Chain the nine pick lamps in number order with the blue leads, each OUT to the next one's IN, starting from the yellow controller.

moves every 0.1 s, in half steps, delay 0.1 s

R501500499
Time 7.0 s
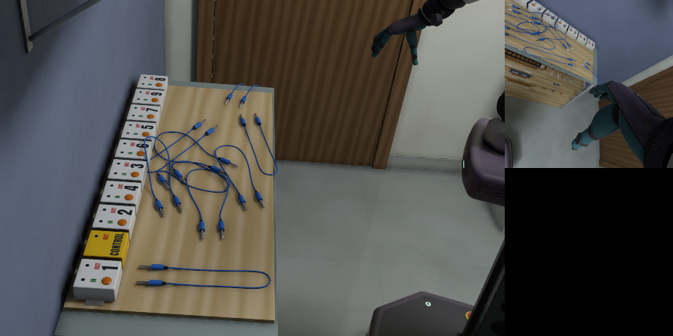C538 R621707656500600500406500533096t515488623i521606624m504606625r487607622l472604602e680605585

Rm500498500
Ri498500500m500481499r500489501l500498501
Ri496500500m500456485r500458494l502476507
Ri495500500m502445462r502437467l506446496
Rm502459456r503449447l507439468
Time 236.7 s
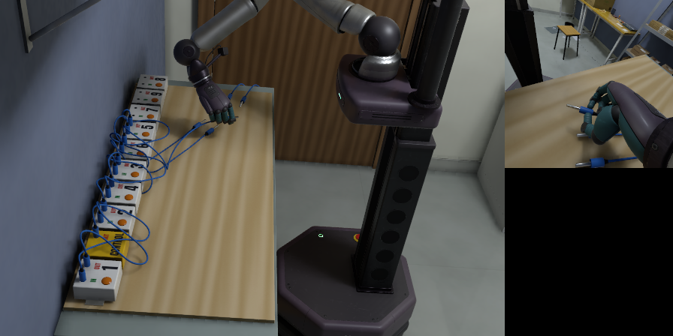C538 R500761644519597513555500417002t518534606i519557608m506545564r490543557l478541552e536674701

R406442515466520559500m500500499
R406448515466520562500t500505498i501494497
R406452515467520563500t500506497i501493496r499500499
R404456513470522563500
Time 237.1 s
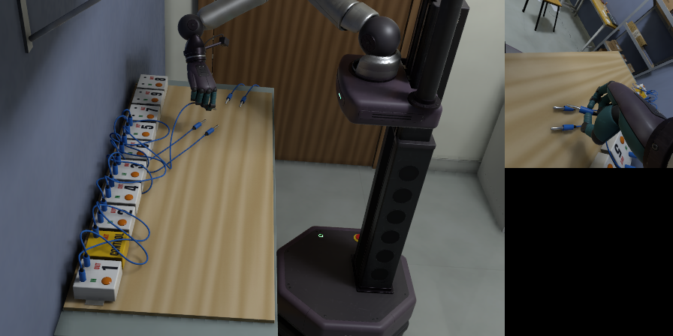C538 R482752645486599493545500411002t518534606i519557608m506545563r490543557l478542551e545672712

R401458511473522566500t500507497i501492496
R400460509475522567500
R395464505477520567500
R391468504477520567500
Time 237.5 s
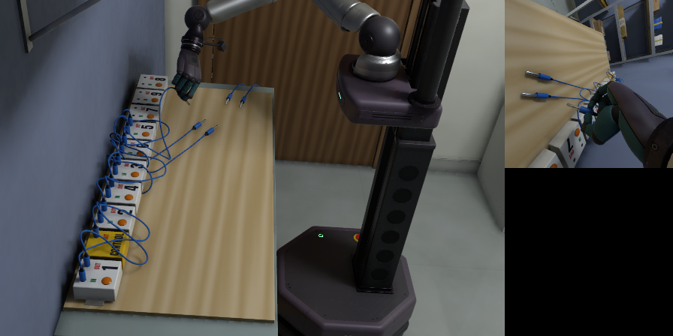C538 R466746647454587483535500406002t518534606i518557608m506545563r489543556l478542551e553677719

R383478498482520565500
R375490491483520564500e484620488
R381510486487518554500
R396536484490514543500
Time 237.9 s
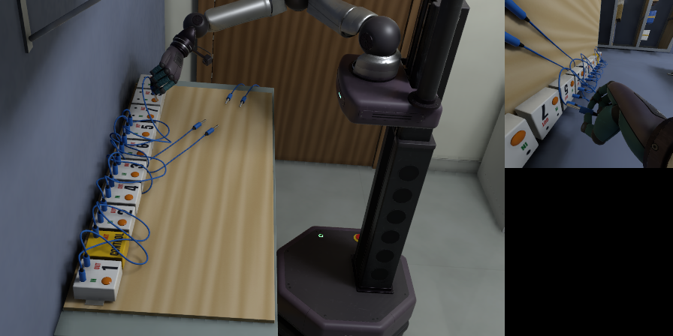C538 R446740647424562481524500403002t518534606i518557608m506545563r489543556l478542551e554691721

R428552486495510528500
R460552490498504517500
R486536492
R497520497t500505498i501494497
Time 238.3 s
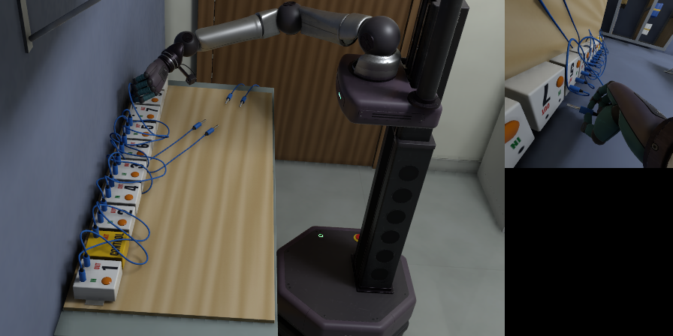C538 R430747645412545484518500402002t518534606i518557608m506545563r489543556l478542551e550709715

Rt500503499i501496498
Rm500500501r500499501l501499501
Rm500499502r500499502
Rl501499502
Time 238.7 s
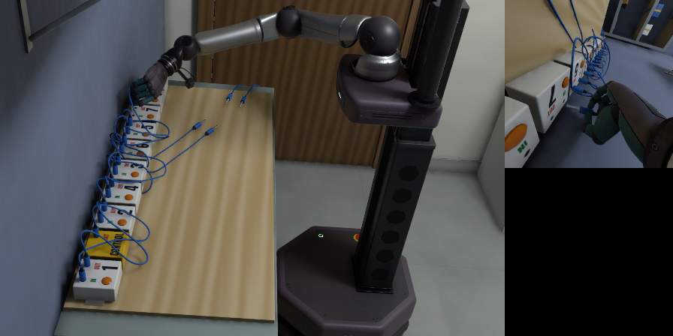C538 R430749645412544484518500402002t517534607i519557608m506545564r490542557l478541552e550712714

hold
R504502496494502500500
R506506494492502500500
R504508496
R503510497
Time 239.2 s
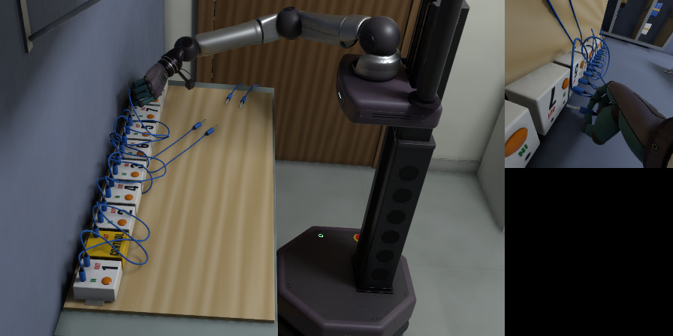C538 R430749644412544483517498402002t517534607i519557608m506544565r490542558l478541553e550713714

R501510499497500500500
R501512499
R503510500
hold
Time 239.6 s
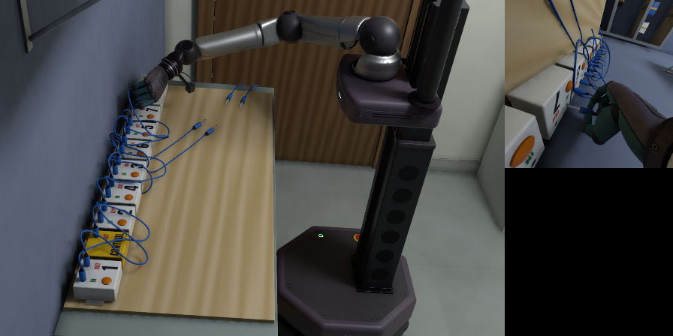C538 R430751644412543483517496402002t517534607i519557608m506544565r490542558l478541553e550716713

hold
hold
Rt501504498i501495498m500500501r500500501
Rt501509496i501491495e496490502
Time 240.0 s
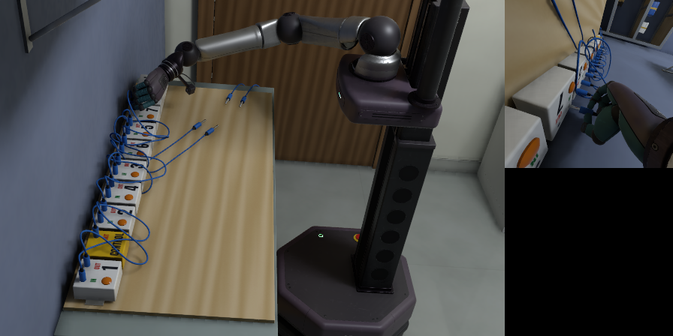C538 R430752644412543482517495402002t517534607i519557608m506544565r490542558l478541553e551717713

Rt501513493i502487492r500500499e494480503
Rt502513493m500501498l500501499e492474503
R501500499t501514493r500501498l500501498
R501502501t501515492i500486491m500501498r500501498
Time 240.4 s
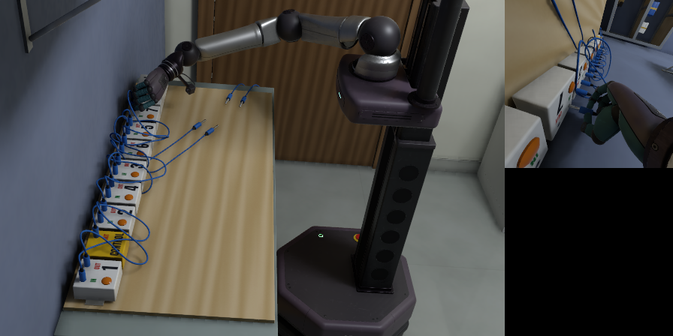C538 R430752644412543482517495402002t518534607i521557608m506544565r490542558l478541553e550714714

R501510501t502517490i501483489m500500499
R501516501t502520487i501481486
R503522500m500500499
R503526497t503516491i503485490m500501498r500501499l500501499
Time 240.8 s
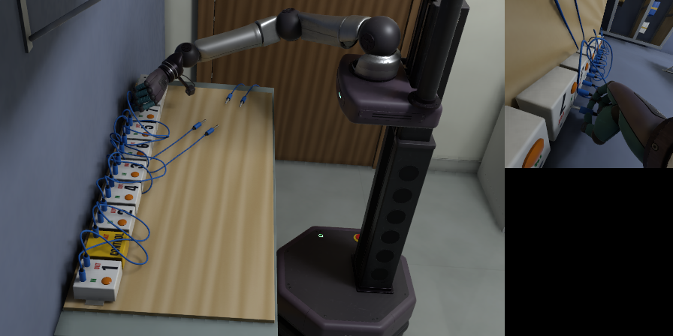C538 R430753644411543483517495402002t517534606i518557609m506545563r490543556l478542551e550714713

R503532497t503517491i503483489m500500499
R503534497t504519489i504481487r500500499e498514493
R503538497t504522487i504479484e498512493
R500540497t506524485i505477482l501499500e496514490
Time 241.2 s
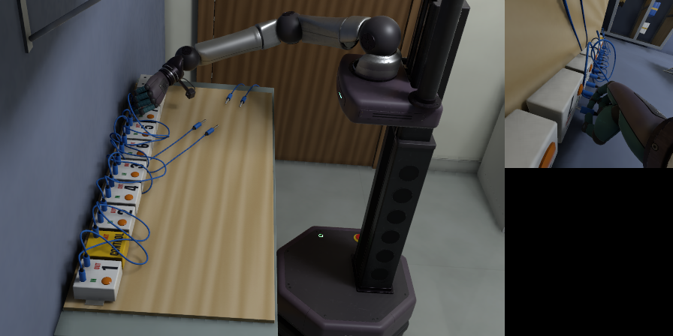C538 R430756644411543482517495402001t516535606i519557609m506545562r490544555l478543550e550716713

R501534499t507526483i506475480e494512492
R503530497t507525483
hold
hold
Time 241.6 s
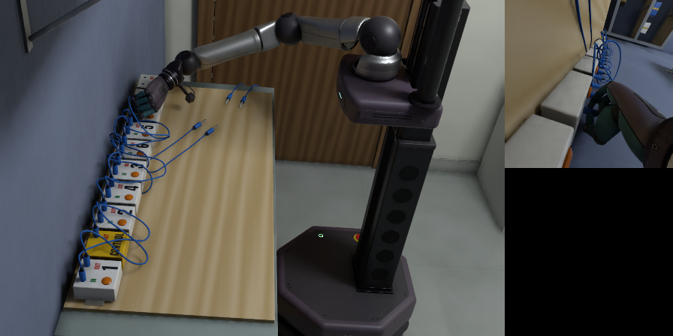C538 R430760644411543482517495402001t514535606i518557608m506545562r490543555l478542550e549717712

hold
R503504497t504516491i503483490
R503500497t501503499i501496499
R503498497t500498500i500501500
Rt500496500i499504500
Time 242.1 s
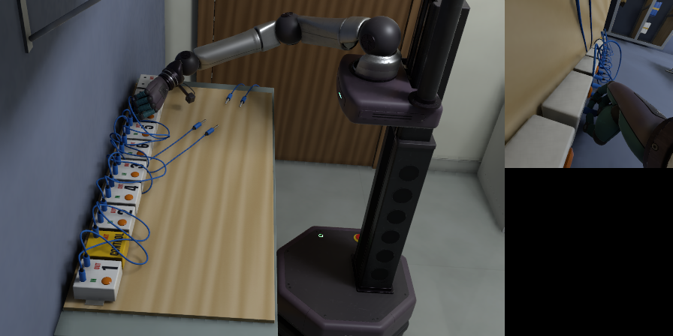C538 R430760644412543482517495402001t514535606i519557609m506545562r490543555l478542550e549716712

Rt500493500i498508499m500499502r500499501l500499501
R503498497t502492501i499508499m500499506r500497503l500499503
R513492501t503495500i499505499r500499505l501498506
R527484504501498499500t503500500i500501499m500500506r500499504
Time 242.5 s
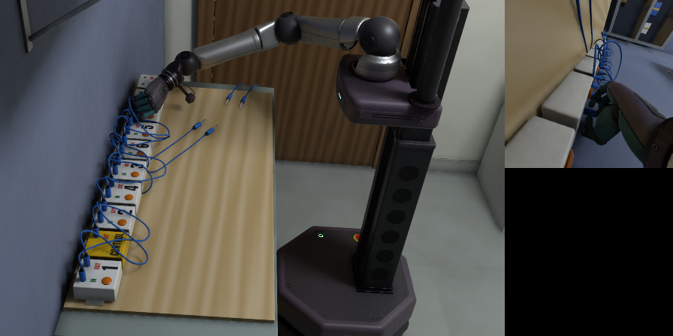C538 R430760644412543482517495402011t514528606i517565608m506544565r490542557l478541551e549716712

R553470509503494494500t502503500i500499500m500500506r500499507l500499503
R578458511504488484500m500500505r500499505l500500502
R595450511508480472500m500500504r500500504l500500502
R601448508512470459500
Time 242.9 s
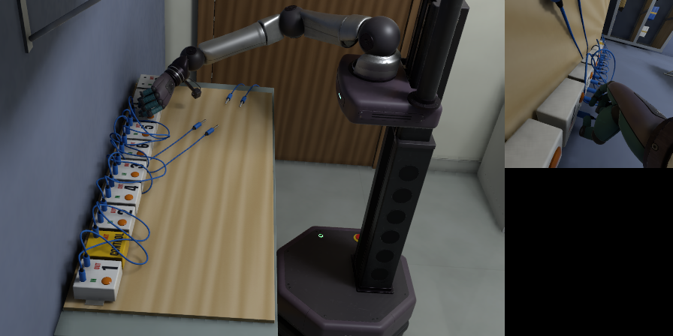C538 R437757645413546480520496402011t517528606i517565608m506544572r490540564l478539557e553711717

R592456505517464450500r500500501l501500502
R581466503521460446500
R568476501526460444500
R558484500529460447500
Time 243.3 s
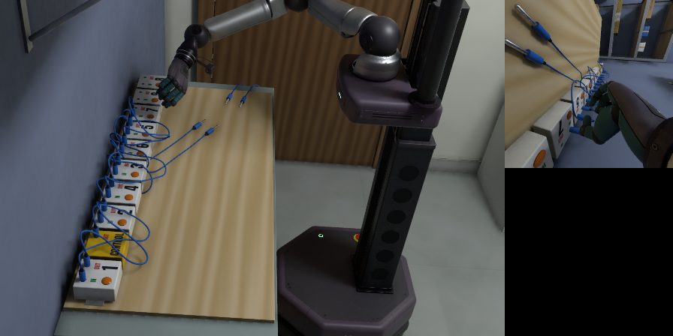C538 R453750646432568471537497407010t517529606i517565608m506544574r490540566l479539559e553690720

R550494500533460448500
R544500498534460450500
R540504496536460451500
R538508495539460454500
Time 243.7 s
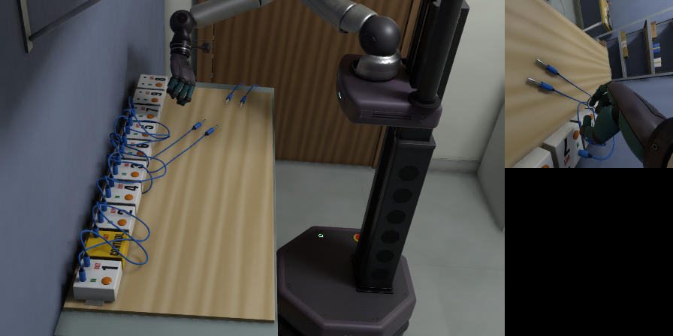C538 R463750646462588473556498417010t517529606i517565608m506544574r490540566l479539559e543678711

R538512495543460455500
R537512494544460459500
R537514494547462462500
R535514492546464466500
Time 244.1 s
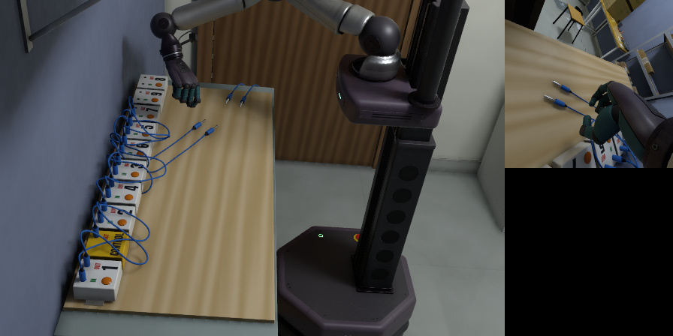C538 R470752646488598486571499430010t517529606i517565608m506544574r490540566l479539559e532675695

R531512494540470472500
R524510495531476480500
R516506498520486488500
R508502500
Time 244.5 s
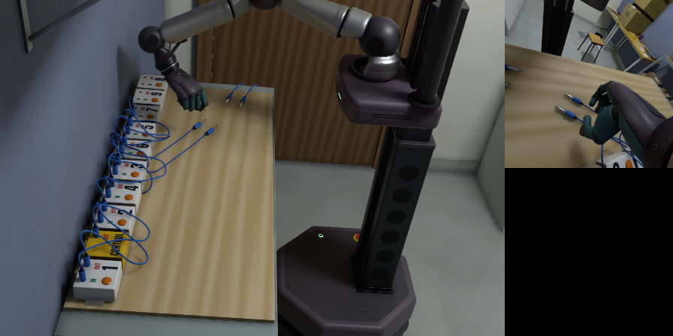C538 R476755646508599512584500446010t517529606i517565608m506544574r490540566l479539559e525676680

hold
hold
R503510506507502496500
R504524510515504490500
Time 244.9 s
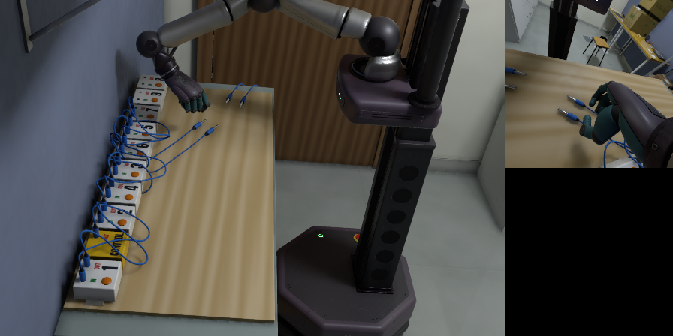C538 R477755646510598517586500449010t517529606i517565608m506544574r490540566l479539559e524676678

R506548514527506484500
R506566517532506481500
R507576515529506484500
R506574511521504487500
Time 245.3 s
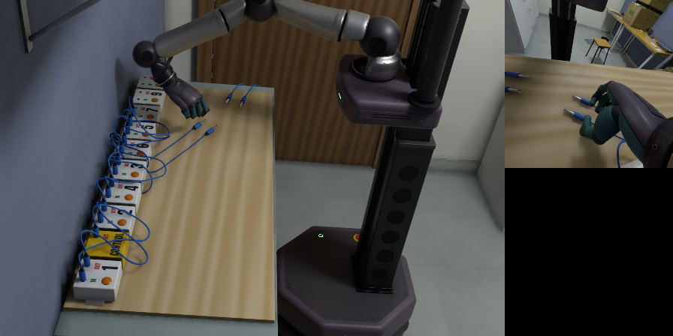C538 R478762648518594528584499446010t517529606i517565608m506544574r490540566l479539559e521683672

R506558508
R504540504
R503524503503500500500
R501512501
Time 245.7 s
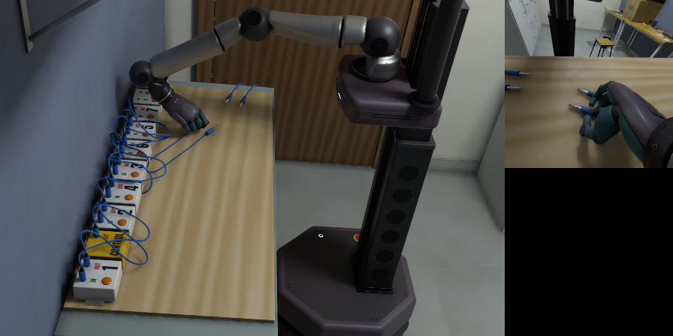C538 R479772650524590536583499445010t517529606i517565608m506544574r490540566l479539559e519693665

R499510501
R500508503
hold
hold
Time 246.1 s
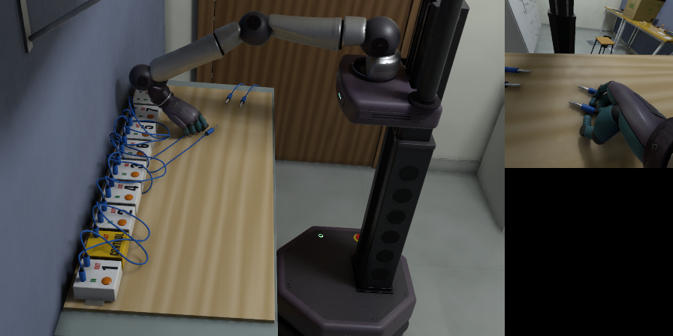C538 R478775650524590537583500445010t517529606i517565608m506544574r490540566l479539559e519695663

hold
hold
hold
hold
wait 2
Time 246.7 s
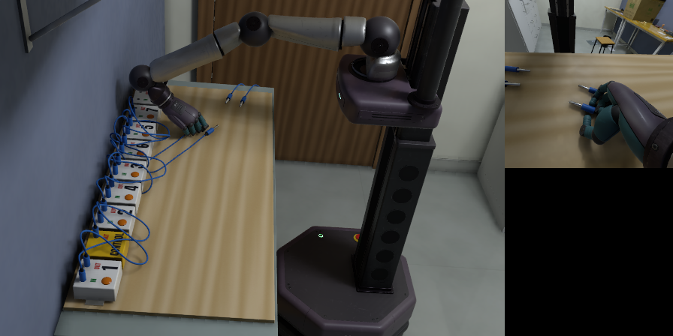C538 R478775651524590537583500445010t517529606i517565608m506544574r490540566l479539559e519695663

Rt500504500i501495500
hold
Rt500504500i501495500
Ri500499500
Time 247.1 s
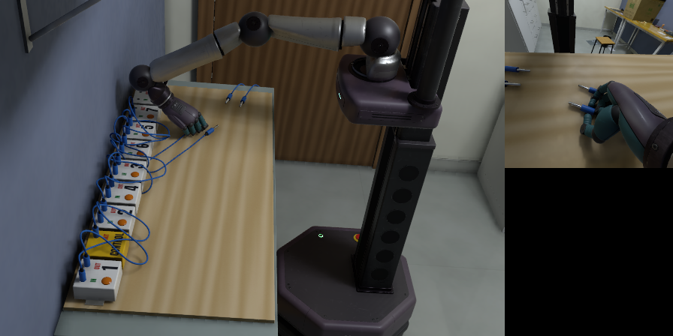C538 R478775651524590537583500445006t517532606i518562608m506544574r490540566l479539559e519695663

Rt500502500
Rt500498500i500499500
Rt500499499i500496499m500500499r500500499
Rt501502498i501494497m500500497r500500497l500500498
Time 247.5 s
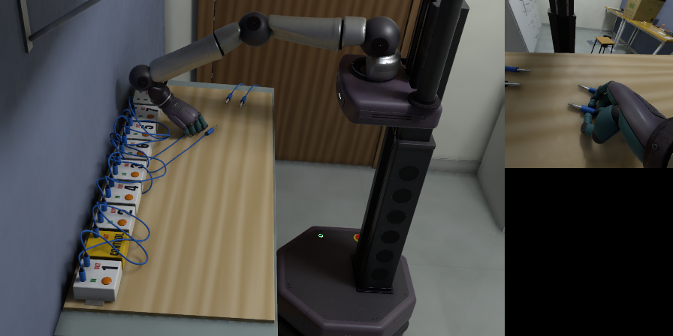C538 R478775651524590537583500445004t517533606i518561608m506544574r490540566l479539559e519695663

Rt501505497i501493496
Ri501495497m500500497r500500497l501500497
Rt500506498i501494498m500500497r500500497
Rm500500497r500500497l501501498
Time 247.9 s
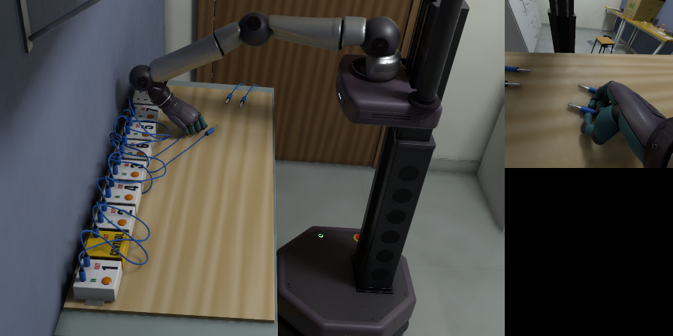C538 R478775651524590537583500445002t518534605i519558607m506544571r490540563l479539557e519695663

Rm500500497r500500497l500500498
Rt500507497i501493497m500500497r500500497l500500498
Rm500500497l500500498
hold
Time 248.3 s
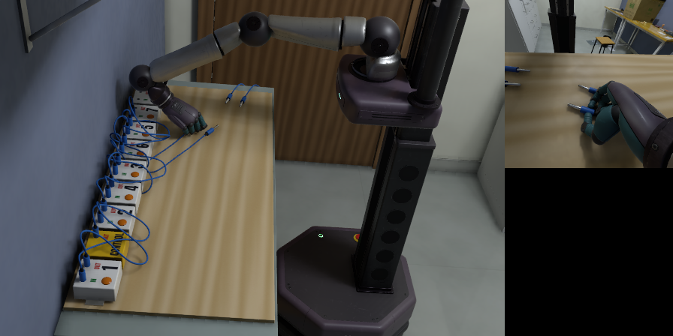C538 R478775651524590537583500445002t518534606i518557608m506544567r491540559l479540554e519695663

Rm500500497r500501498l500501498
hold
R503492503
R504480504499500501500m500501499r499501499l500501499
R510458515493502504500
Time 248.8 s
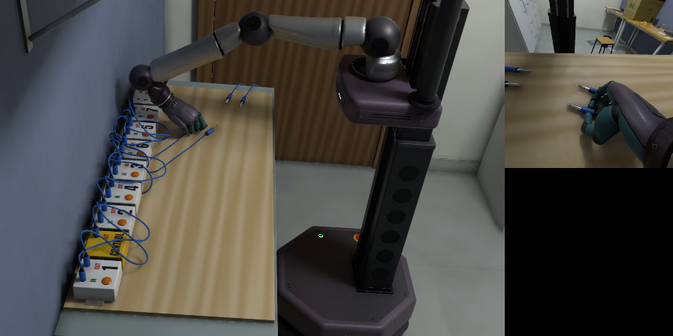C538 R478774651524590537583500445002t518534606i518557608m507544563r491541557l479541552e519695663

R523434533486506509500e522422593
R541422561475512518500r500502499e548398649
R563422593464518526500e588386692
R575432613454522536500e622398708
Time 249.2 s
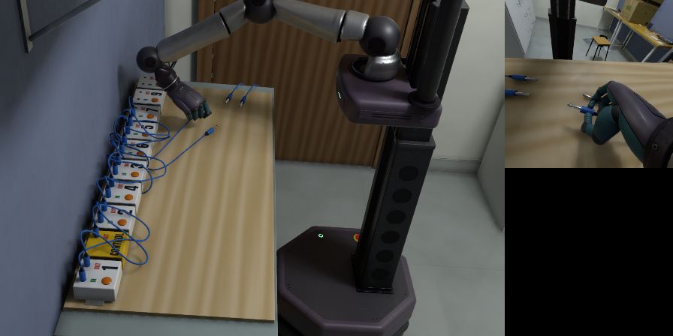C538 R481766655521593530582500443002t517534606i518557608m506545563r490542556l478541551e522684676

R577442619450524541500
R562448606449526545500
R534454586449526548500
R496456557450526549500
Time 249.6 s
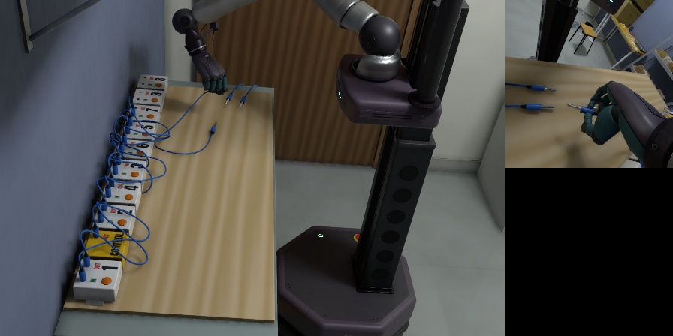C538 R492755674498600499572500431002t517534606i518557608m506545563r490543556l478542551e545668709

R458458526454524550500
R422458497457524550500
R398460474461522549500
R380462457464522549500
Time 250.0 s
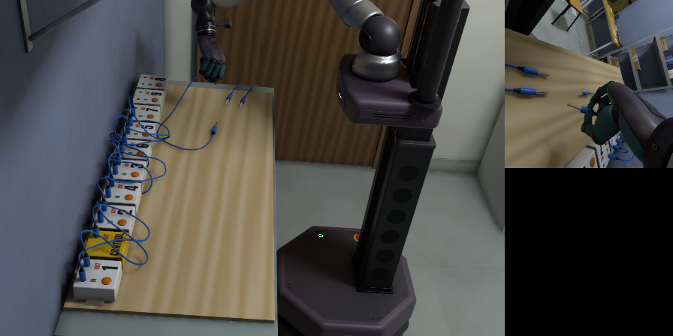C538 R483748677468591475562500421002t517534606i518557608m506545563r490543556l478542551e561670723

R373466445467520546500
R367470439470520546500
R366476438473520546500e460578481
R366486435476520546500
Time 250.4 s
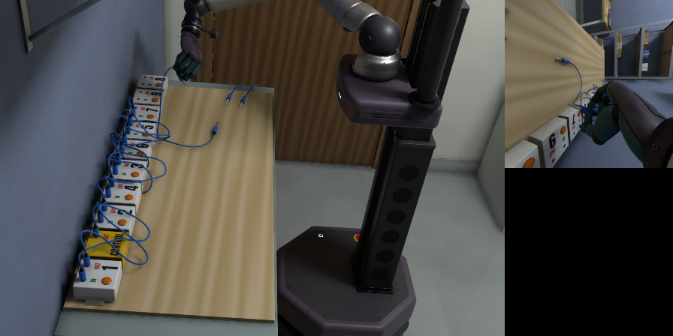C538 R464743670445576465553500415002t517534606i518557608m506545563r490543556l478542551e559680724

R366498435476520546500
R377516440480518541500
R399540450484514534500
R430550463489510526500
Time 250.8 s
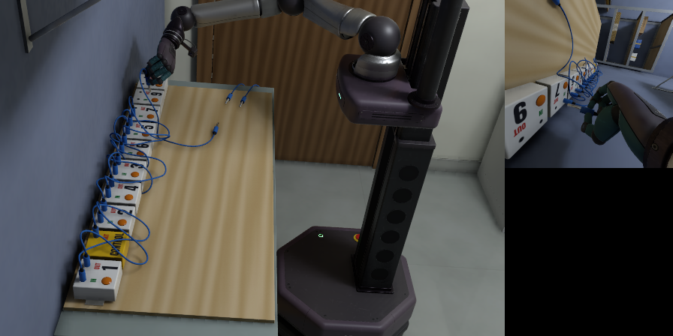C538 R440741659425555463544499410002t517534606i518557608m506545563r490543556l478542551e550694718

R463550478
R486536489
hold
hold
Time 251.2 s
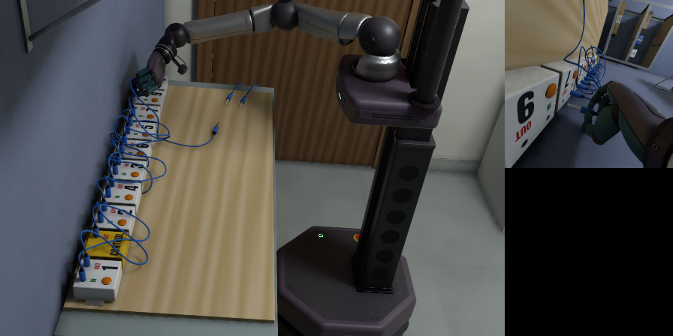C538 R431748655418544464540500408002t517534606i518557608m506545563r490543556l478542551e546705713

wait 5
R501498499
hold
hold
R501502496492502503500
R503506494487502505500
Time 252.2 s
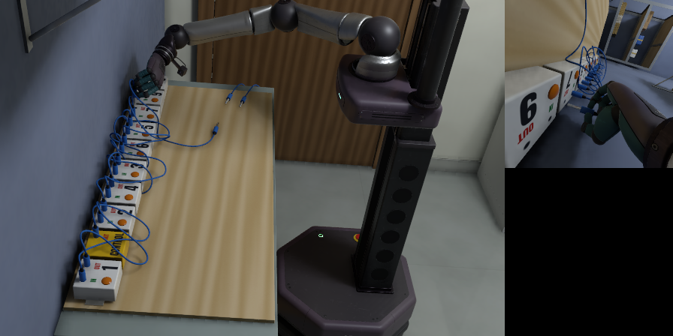C538 R431749655418544464540500408002t517534606i518557608m506545563r490543556l478542551e545705712

R503510494487502505500
R503510497
R501512499
R501512499
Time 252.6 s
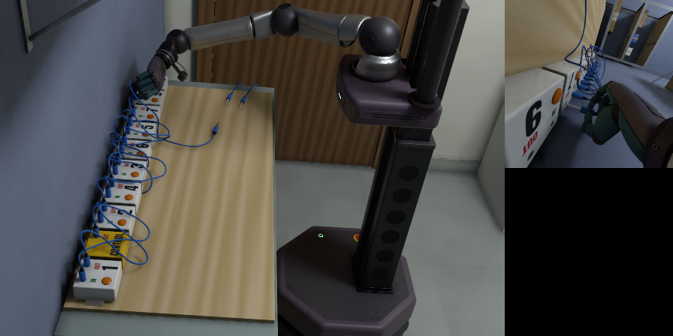C538 R431751654417540462539495408002t517534606i518557608m506545563r490543556l478542551e546710712

R501510499
hold
hold
hold
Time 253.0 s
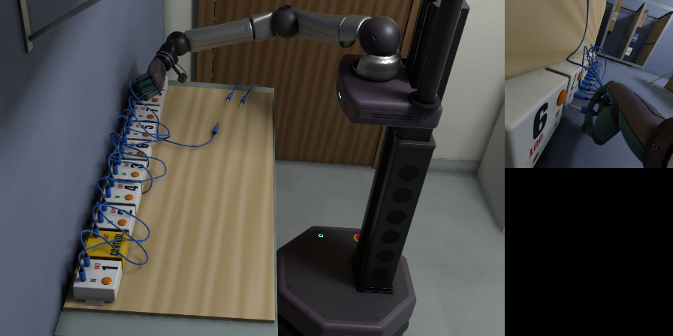C538 R430752654416540462539495408002t516534606i518558608m506545563r490543556l478541551e546711711

R501496499t502506498
R503490497
R501488496
R498490493
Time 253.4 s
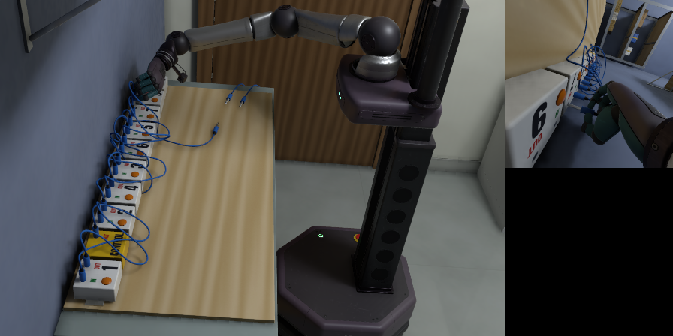C538 R430751654416540462539495408002t517534606i518557608m506545563r490543556l478541551e546710711

R497496494
R498504496
R500508497
R500510497
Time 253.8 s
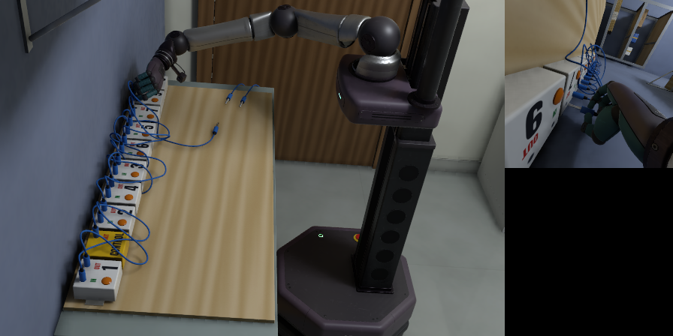C538 R430751653416540462539495408002t517534606i518557608m506545563r490543556l478542551e546710711

R501508499
hold
hold
R501498499
R503492500
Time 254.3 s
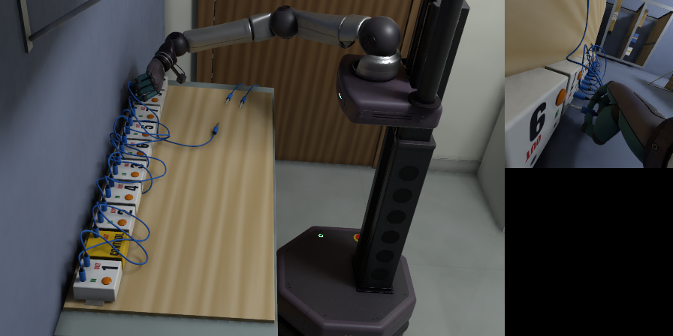C538 R430752653416540462539495408002t517534606i518557608m506545563r490543556l478542551e545711711

R507490504
R510492510
R512496511
R509504508
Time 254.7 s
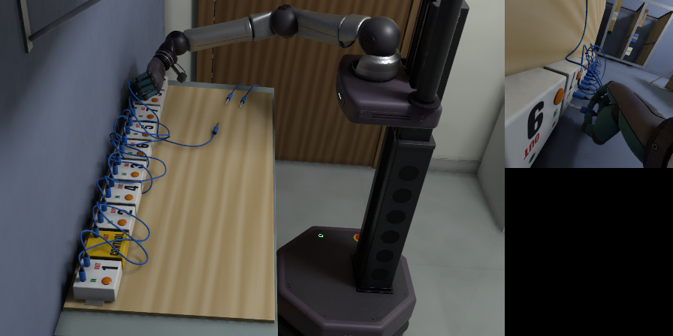C538 R430751654416540462539495408002t517534606i518557608m506545563r490543556l478541551e546710712

R506508506
R504512501
hold
hold
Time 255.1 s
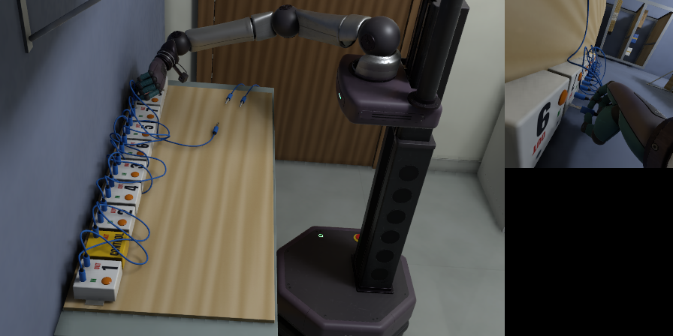C538 R431752655416540462539495408002t517534606i518557608m506545563r490543556l478541551e547711712

hold
hold
R498500496t502513493i503487492m500500501r500500501l500500501
R497504492t504521487i505480485
R497510492t504525483i506477481
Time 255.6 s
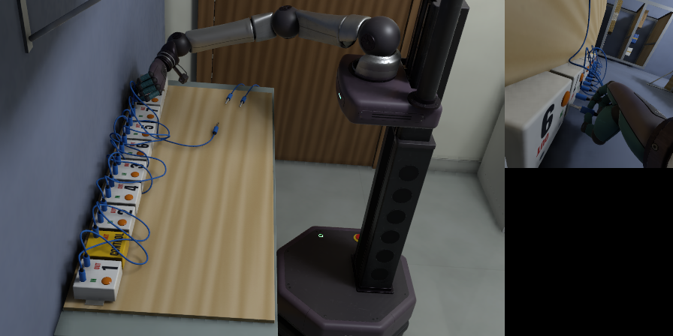C538 R431753655416540462539495408002t517534606i518557608m506545563r490543556l478542551e547711712

R500518494t503523486i505479485m500500499r500500499l500500499
R501522496t503522487i504480486
R503528497t504524485i505478483
R503532497t505526482i506476480
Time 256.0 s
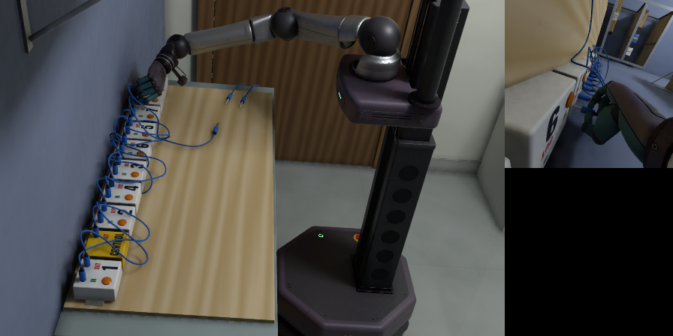C538 R430755654416540462539495408001t517535606i518557608m507545563r490543556l478542551e546712711

R503532497
R501536496t506525483
R501538496
R501526496
